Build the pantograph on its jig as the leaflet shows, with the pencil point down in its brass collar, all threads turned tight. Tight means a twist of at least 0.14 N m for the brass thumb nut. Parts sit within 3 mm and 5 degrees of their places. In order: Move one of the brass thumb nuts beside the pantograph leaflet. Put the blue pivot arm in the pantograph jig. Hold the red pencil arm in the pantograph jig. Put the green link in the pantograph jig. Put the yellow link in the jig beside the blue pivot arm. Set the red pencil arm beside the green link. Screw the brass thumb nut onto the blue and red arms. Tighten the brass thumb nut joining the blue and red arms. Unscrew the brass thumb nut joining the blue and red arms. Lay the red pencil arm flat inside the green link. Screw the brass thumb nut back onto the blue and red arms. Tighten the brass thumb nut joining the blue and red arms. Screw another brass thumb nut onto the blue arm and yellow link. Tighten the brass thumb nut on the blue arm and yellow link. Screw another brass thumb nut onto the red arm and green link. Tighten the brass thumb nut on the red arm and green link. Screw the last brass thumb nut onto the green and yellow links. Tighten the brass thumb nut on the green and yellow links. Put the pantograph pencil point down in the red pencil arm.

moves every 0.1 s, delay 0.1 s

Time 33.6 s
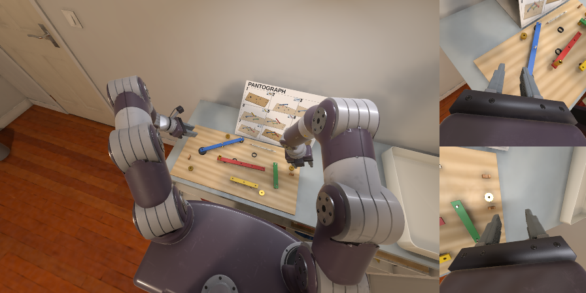C557 R590676341552585500583449479052e558566307 L466680389564571530542501409034e442578340 E519557

R466510522520532497500
R462511518520533498500
R458512515519533499500
R454513511519533499500
R452514507519533499500
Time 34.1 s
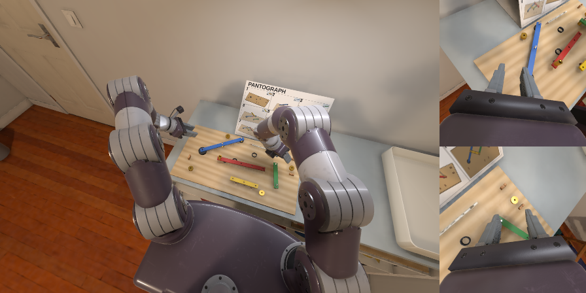C557 R571681352556583497550463421052e545577313 L466680389564571530542501409034e442578340 E519557

R449516503519533499500
R448516500518533500500
R452515496515530500500
R459512495512525500500
R474508496508515500500
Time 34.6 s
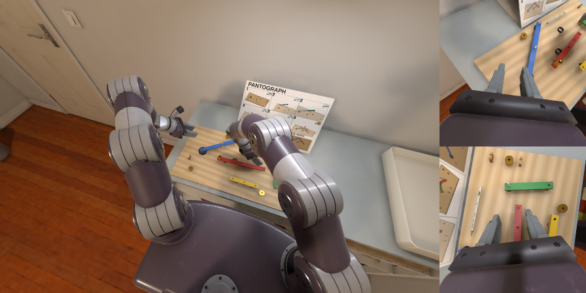C557 R545689353554583490494492400052e530590315 L466680389564571530542501409034e442578340 E519557

R489503497504507501500
R498500498
R500500499
R500500499500500500500
hold
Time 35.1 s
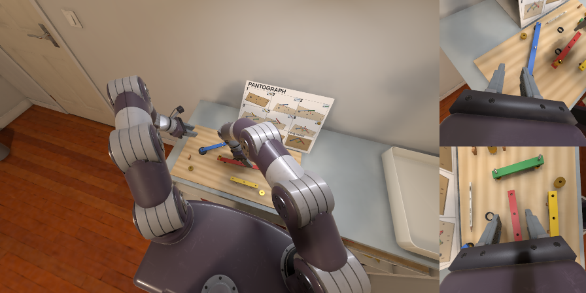C557 R537691352553584489480500402052e526594315 L466680389564571530541501409034e442578340 E519557

hold
hold
hold
hold
R501498498
hold
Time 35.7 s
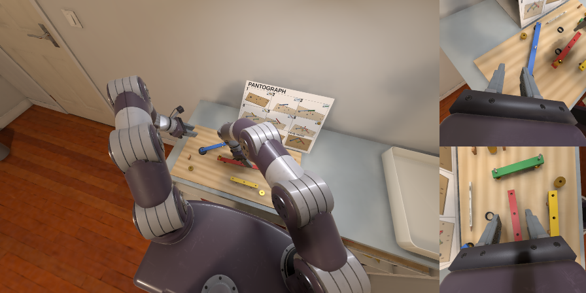C557 R537692352553584489480500402052e526594314 L466680389564571530541501409034e442578340 E519557

hold
R501499499
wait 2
R500507498500500501488
R499515498
R499519498
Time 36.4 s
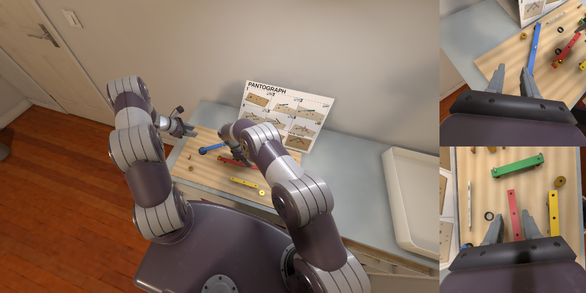C557 R537693352552585489480499402040e526594315 L466680389564571530541501409034e442578340 E519557

R499518499
R500517498
R500515498
R500510499
R500505499
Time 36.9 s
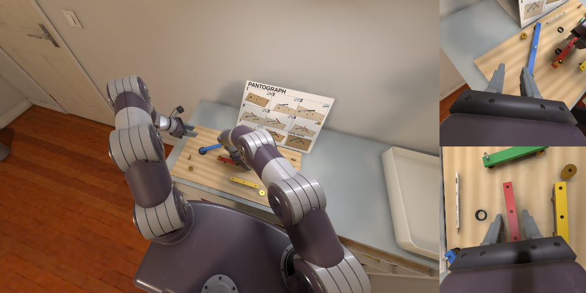C557 R537703352552584488480499402040e526603316 L466680389564571530541501409034e442578340 E519557

hold
R501500499
hold
R501499499501500500460
hold
R500499499500500500500
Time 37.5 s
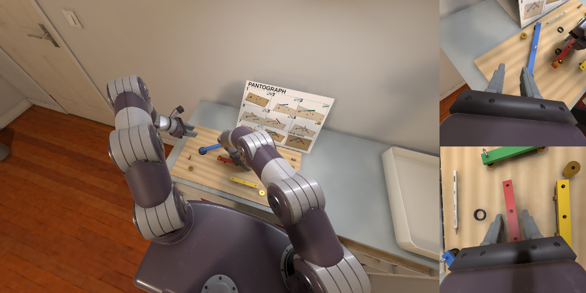C557 R537704352552585489480500402030e526604316 L466680389564571530541501409034e442578340 E519557

hold
R501497499
R501487499
R500476499
R500468499
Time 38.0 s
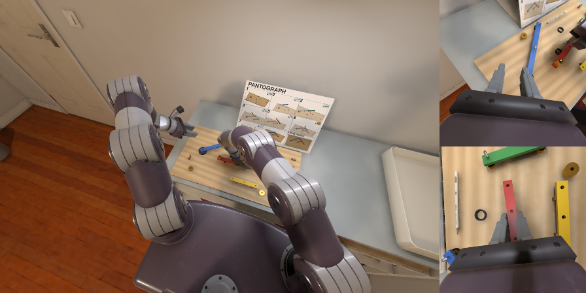C557 R537702352552585489480500402019e526602315 L466680389564571530541501409034e442578340 E519557

R501468498
R501478498
R501490499
hold
R501498499
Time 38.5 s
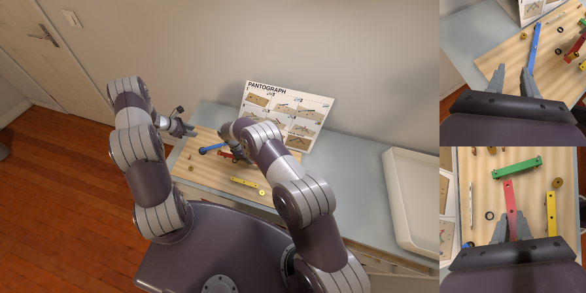C557 R537690352552585489480500402019e526592314 L466680389564571530541501409034e442578340 E519557

hold
hold
R509499488500504500500 L511500492497498502503
R518498477500509500500 L523502486494495505500
R529496465500515501500 L537504480492492507500
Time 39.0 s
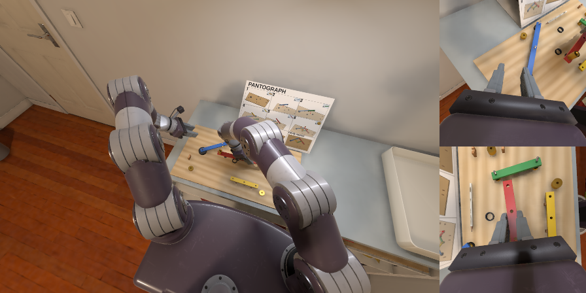C557 R538690350552584488478500403019e527591314 L468680388563572529542500409037e444577339 E519557

R537496456500518501500 L545504475491490509503
R541495450500520500500 L550505471491488510500
R541495448499521500500 L551505470492487510503
R541495448499522500500 L551506470493486509500
R541495448499522500500 L551505471495486508503
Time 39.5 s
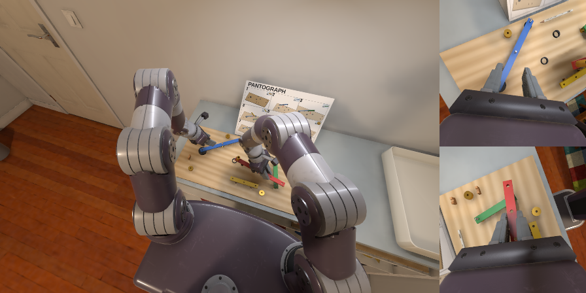C557 R556688329545585473449500414019e539579311 L491683377546584528560495420043e465569336 E519557

R541495448499522500500 L552505472497485507500
R539495451499521500500 L549504473499485506503
R530496463500515499500 L537503479500489504500
R519497476500510499500 L523501486500493502500
R512497483499507499500 L515501491501494501500
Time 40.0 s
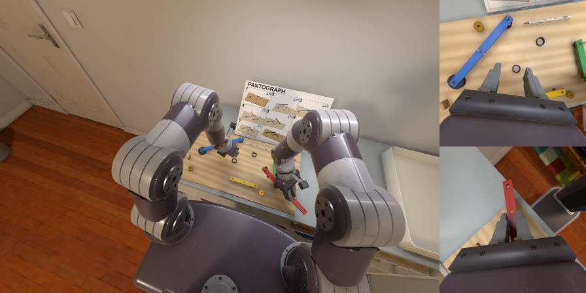C557 R575686306532585458422499438019e556572307 L515686365528590533578499437049e487570320 E519557

R510498485499506499500 L514501492501495500500
R511498485500506500500 L516501491501496500500
R512498484500506500500 L516501490500496501500e497517476
R514498482500507500500 L517502488500495501503e507509488
R518498479500509499500e510499496 L522503488502493501500e515505492
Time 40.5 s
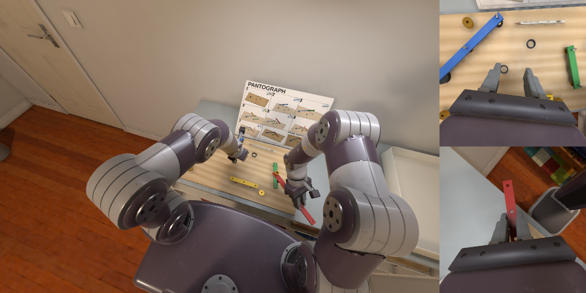C557 R582685298527585454415499447019e564570304 L524686361523590537583501445049e487578306 E519557

R521497475500511500500e512499498 L527502487503491500500e517507490
R522497473500511500500e515497498 L528501486504491500500e517508489
R526496466500514500500 L534502482504489500500
R534496457500518500500 L543503478506487499500e533513487
R539495452500520500500 L551503475507485497500e542512486
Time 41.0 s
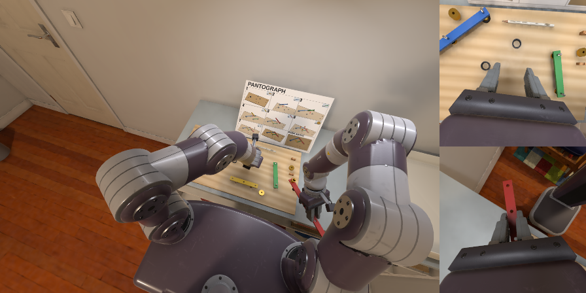C557 R593684285518585450406499465019e577568299 L539687354516588544591505458052e497582300 E519557

R541495450499521499500 L553502475509485496500
R540495450499521499500 L548502477509487495500e536520482
R539494450499521499500 L540502480508489495500
R538494451499520498500 L526501486505493496500
R537494453498520499500 L513500493502497497500
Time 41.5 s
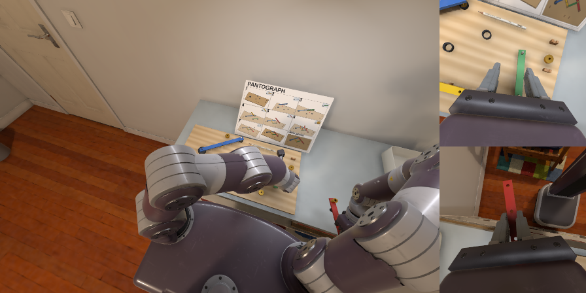C557 R613682261497585447400498503019e600566280 L564689343508580560598503482052e516591293 E519557

R532495459499517499500 L503499498501499498500
R525496468499514499500 L501499499
R516497479499508499500
R507498491499503499500
hold
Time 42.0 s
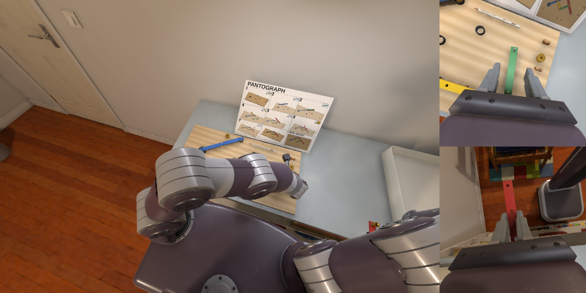C557 R628681243483585450405499530019e612568264 L568689341508578562599501486052e518593291 E519557

hold
hold
hold
L499499500
R498499501 L497500501
hold
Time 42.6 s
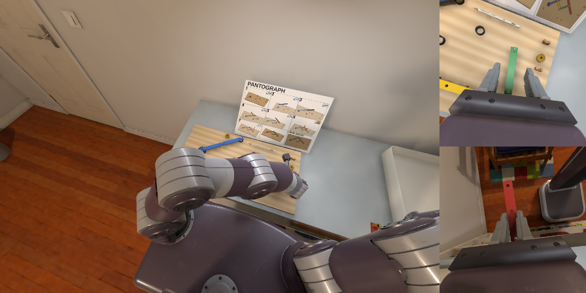C557 R629681242483584449405499530019e613568263 L568689342508578562599501486052e518593291 E519557

Re493502497
hold
hold
L500507500500499499488
L500515502
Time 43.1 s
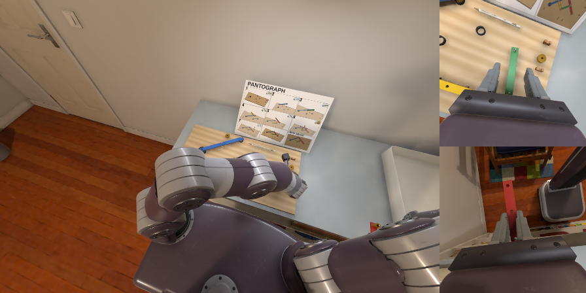C557 R629681242483584449405499530019e612569263 L568689342508578562599501486048e518593291 E519557

L500519502
L500518501
L499517500
L498515500
L499509500
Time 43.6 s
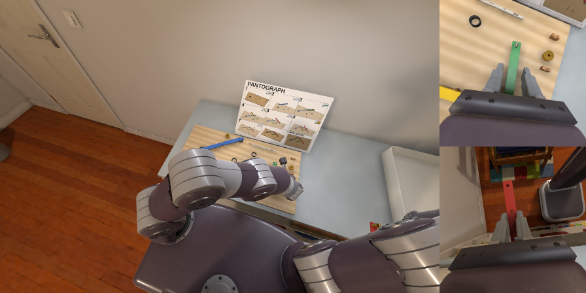C557 R628681242483584449405499530019e612569263 L568699343508578562599500487040e520601292 E519557

L499504499500500499500
L499501499
hold
hold
L499499500500500500460
hold
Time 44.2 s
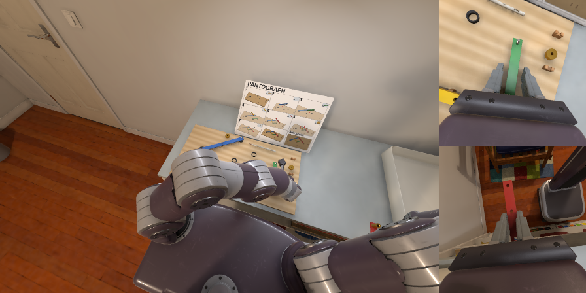C557 R629681242483584449405499530019e612569263 L568701343509578562599500487040e520603292 E519557

hold
hold
L499497499
L499487499
L499476499
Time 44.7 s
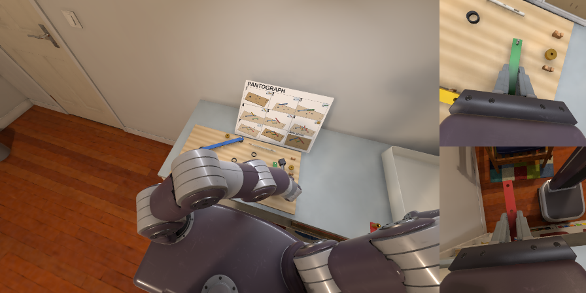C557 R628681242483584449405499530019e612569263 L568700343508578562599500487019e520603292 E519557

L498469499
L499468499
L499477499
L499489500
hold
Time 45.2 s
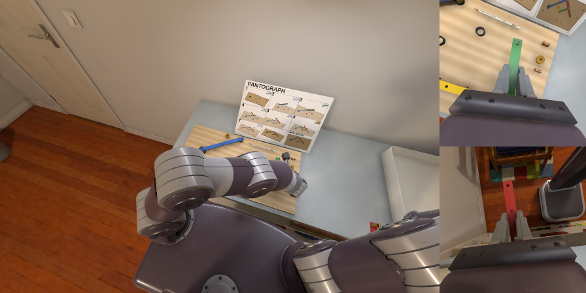C557 R629681243483584449405499530019e612569263 L568688342509578562599500486019e518592292 E519557

L499498500
hold
hold
L490500505497507502500
L481501512494516505500
L471501520491524506500
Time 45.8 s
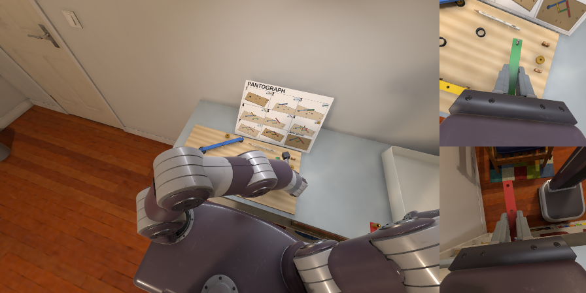C557 R628681243483584449405499530019e611569264 L567688343509579561599501483019e517591293 E519557

L464501524490530506500
L460502526492534504500
L460501526494535500500
L460501526497535496500
Re501500500 L460500527500534493500e456508523
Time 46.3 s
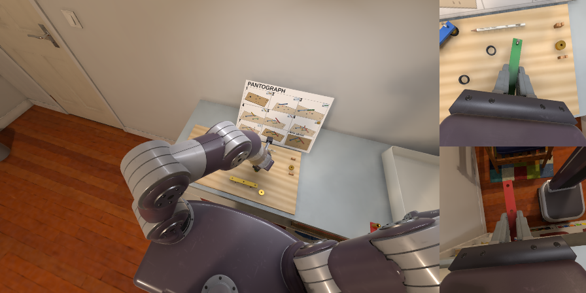C557 R629681242483584449405499530019e612569263 L549689355530588538575503434019e501582306 E519557

L462501527504531490500
L467503526507527488500e467517526
Re502500500 L478514516506517491500e482519525
Re502500500 L490523508504507495500e496520520
L497520501e501516511
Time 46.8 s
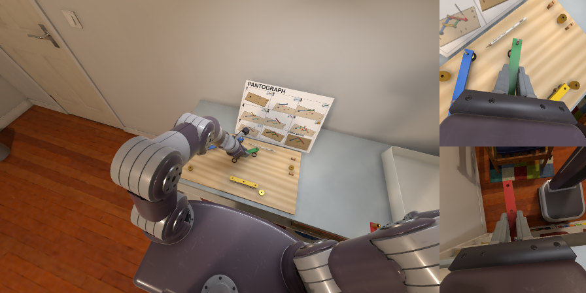C557 R629681242483584449405500530019e613569263 L531692367557580520534500406019e483590319 E519557

L499509499501500500500e502507505
L500502498e502501503
hold
L499500500
hold
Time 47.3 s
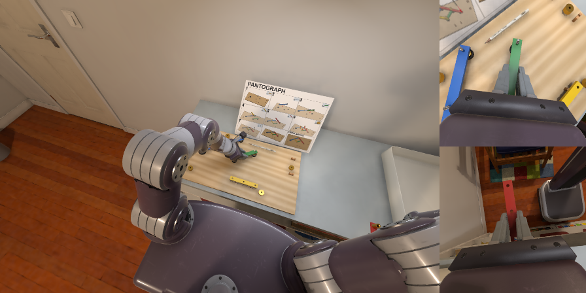C557 R629681242483584449405499530019e613569263 L531698368558579521532501405019e484594322 E519557

hold
L499499499
hold
L499502500
L500506500
L499508500
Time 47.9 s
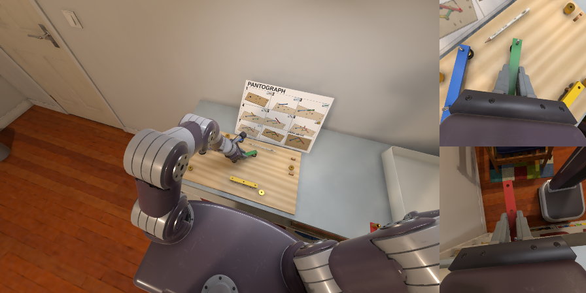C557 R629681242483584449405499530019e613569263 L531699368558579521532501405019e484594322 E519557

L499508499
hold
L499502499
hold
hold
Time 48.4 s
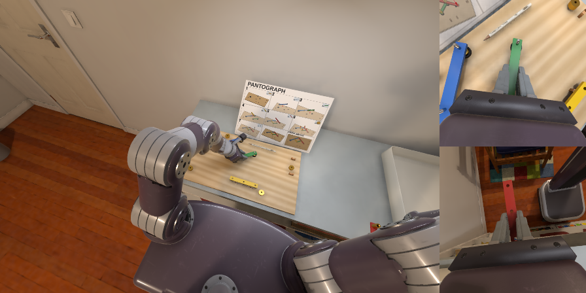C557 R629681242483584449405499530019e613569263 L531702368558579521532502405019e484597323 E519557

L499500499500500500515
hold
Re493501497
L498499500500500499500
L498497500
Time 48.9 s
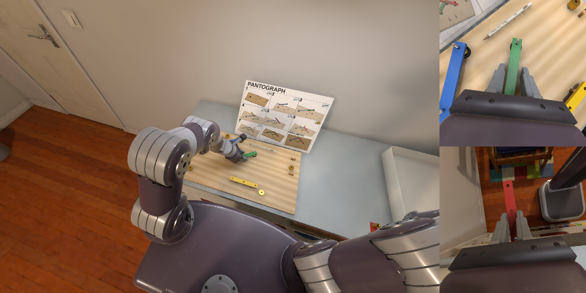C557 R629681242483584449405499530019e612569263 L531702368558579521532501405034e484597323 E519557

L499489500
L500479498500501500503
L499471494500503500500
L498469486500507500509
L496479469500517500500
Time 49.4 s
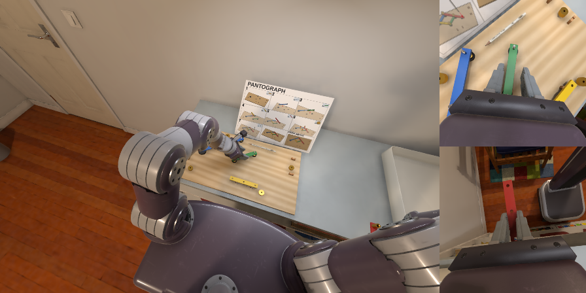C557 R629681242483584449405499530019e612569263 L530693366559579519529502404043e483590321 E519557

Re499500500 L495492452500525500509e498484499
L494500443499530500500
L493500444499530500500
L493501450499526500500
L494500459499521500500
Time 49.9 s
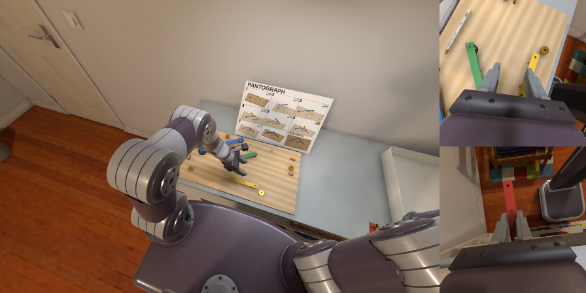C557 R629682242483584449405499530019e612570263 L528691342560579493485502401052e482583319 E519557

L495500474499514500500
L496500486499508500500
L498500494
hold
L499499499
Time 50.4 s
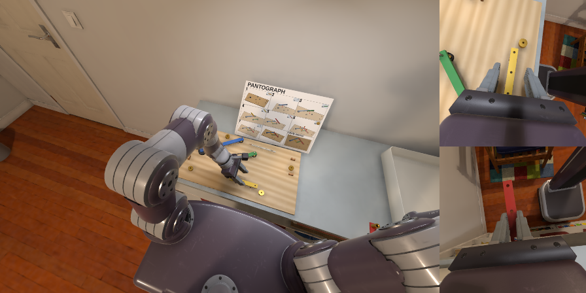C557 R629682242483584449405499530019e612570263 L527691332558579482468501405052e483582317 E519557

L499499499
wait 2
L499507499500500500488
L499515499
L499519499
L499519500
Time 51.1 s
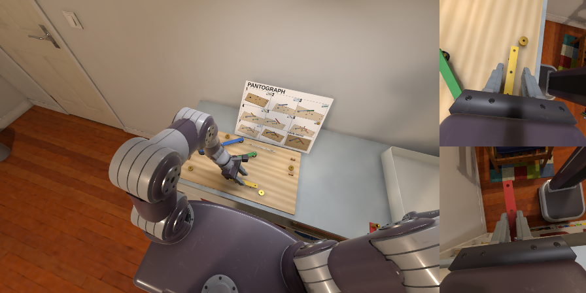C557 R629682242483584449405499530019e612570263 L527695332558579481468501405040e483585319 E519557

L499518500e504516508
L499515500e503512509
L498510500e502508506
L498505499
hold
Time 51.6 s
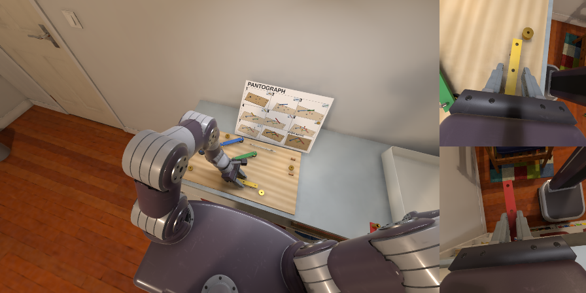C557 R629681242483584449405499530019e611569263 L527703332558579481468501405040e485591322 E519557

hold
L499499500
L499499500500500499460
hold
hold
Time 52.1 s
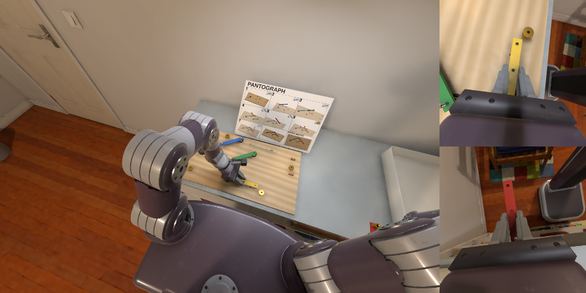C557 R629681242483584449405499530019e611569263 L527703332559579481468501405019e485592322 E519557

hold
L499498500
L499488499
L499476499
L499468499
L499469499
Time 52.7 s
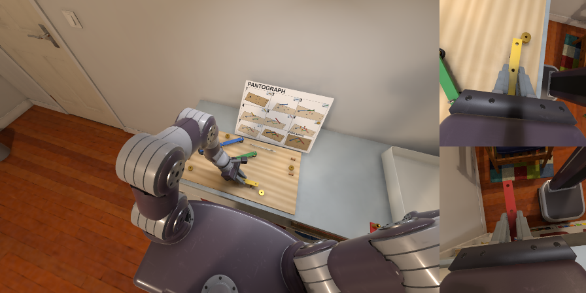C557 R629681242483584449405499530019e612569263 L527696332559579482469501405019e484587321 E519557

L500479499
L500490499
hold
hold
hold
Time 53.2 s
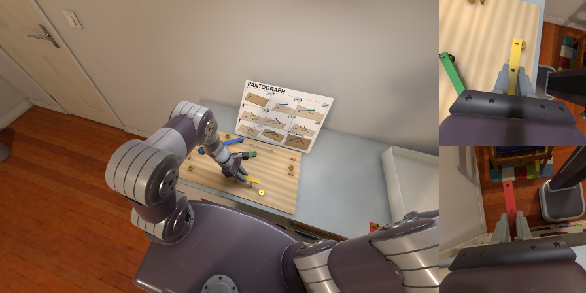C557 R629681242483584449405499530019e612569263 L527689332559579481468501405019e483580318 E519557

hold
L497499505500493504500
L495500511499484508500
L493500516498476511500
L491501519498470513500
L491501522499467513500
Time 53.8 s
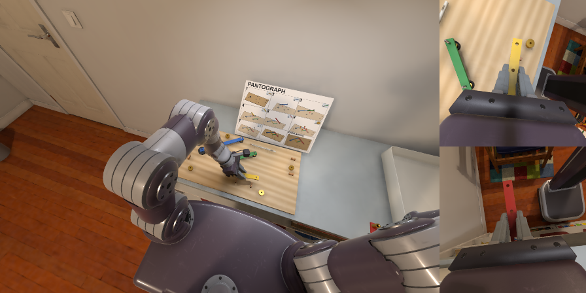C557 R629681242483584449405499530019e612569263 L526689336554584491488497401019e484577317 E519557

L491500522499465512500
L490500522500464510500
L490499522501464509500
L490499522502463507500
L490499522503463506500
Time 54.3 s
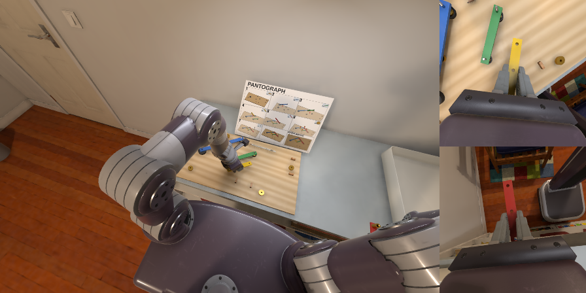C557 R629681242483584449405499530019e612569263 L522690348534592517549498413019e488573313 E519557

L490499521504463505500
L490498521505463504500
Re501500500 L490498521506463503500e504514489
Re502500500 L490498520507464502500e508512496
Re502500500 L490498520509464501500e512511502
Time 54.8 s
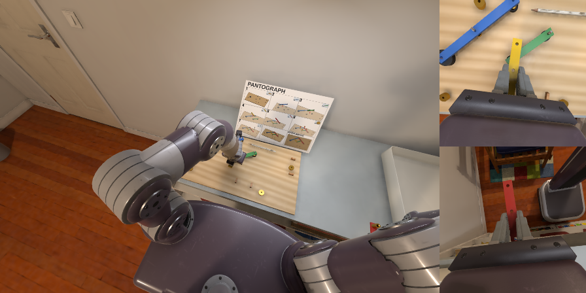C557 R629681242483584449405499530019e612569263 L517689360508592537592507462019e490578308 E519557

L490497521510464500500e516509507
L490497521511464499500e518509510
Re501500500 L491497520513465499500e518513510
L491497519513466499500
L492499517513470499500
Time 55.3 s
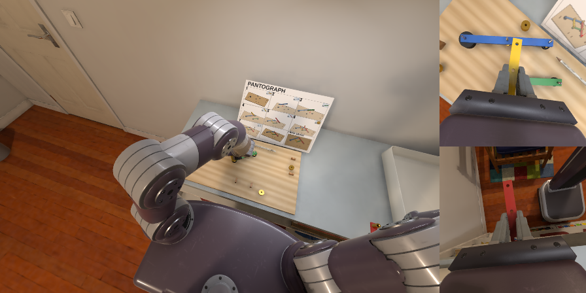C557 R629681242483584449405499530019e612568263 L512688370480585549596507527019e497582311 E519557

L494510511509479499500
L496520505506489500500
L498517502503496500500
L499509500
hold
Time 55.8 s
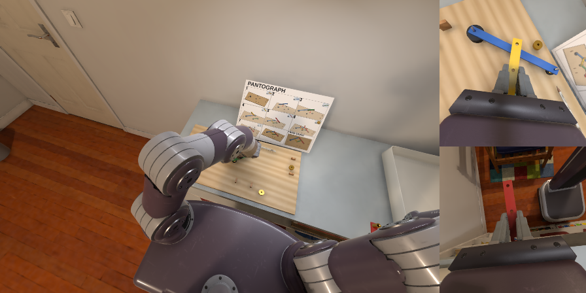C557 R629681242483584449405499530019e612568263 L510693375464578551582500557019e502593314 E519557

L499501499
L499500500
hold
hold
hold
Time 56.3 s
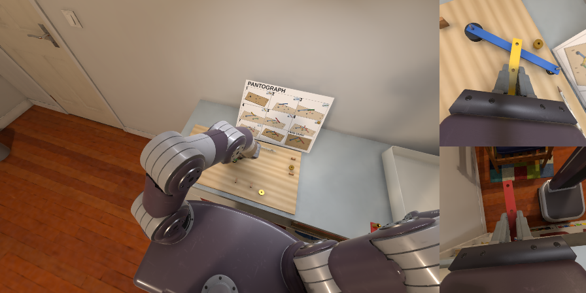C557 R629681242483584449405499530019e612568263 L510694375465578552582500557019e502593315 E519557

L500500500
L500502500500499499500
L500504500
L500505501
L499504500
L497502499
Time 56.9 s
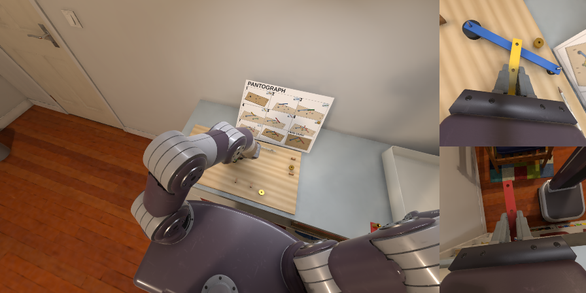C557 R629681242483584449405499530019e612568263 L510696376465578551582499557020e503595315 E519557

L497501498
L499500498
L500500499
L500500500
L500501501
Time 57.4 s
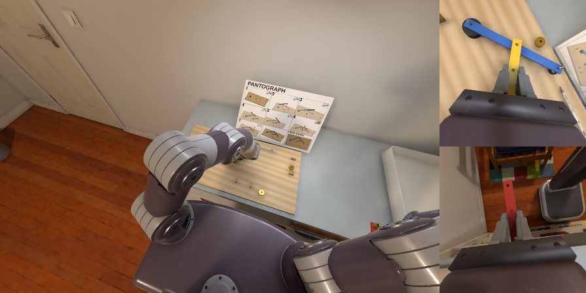C557 R629681242483584449405499530019e612568263 L510697375465578551582499557020e503595315 E519557

hold
L498500500
L498500499
L498502499
L499504499
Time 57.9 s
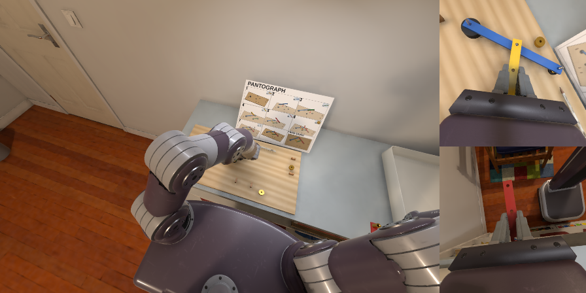C557 R629681242483584449405499530019e612568263 L510697375465578551582499557019e503596315 E519557

L499504500
L499503499
L499502499
L499502499
hold
